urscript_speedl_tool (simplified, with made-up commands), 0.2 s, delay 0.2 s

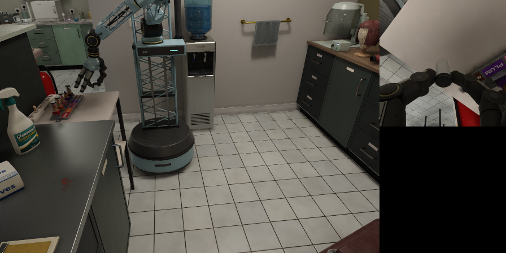R -589 537 1481, -18 98 9, -63 -4 -78, 19, tips 0 -22 175, 30 108 170, 0 21 178, -30 108 170. Base. Camera 1486, -1 50 87, 100 2 0

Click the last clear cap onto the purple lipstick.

speedl(in_tool([-0.088, 0.201, -0.046, 0.00, 0.00, 0.00]), a=5)
rq_move(247)
set_thumb([0.000, 0.000, 0.000])
set_index([0.000, -0.008, 0.004])
set_middle([0.000, 0.000, 0.000])
set_ring([0.000, -0.008, 0.004])
set_base([0.000, 0.000, 0.00])
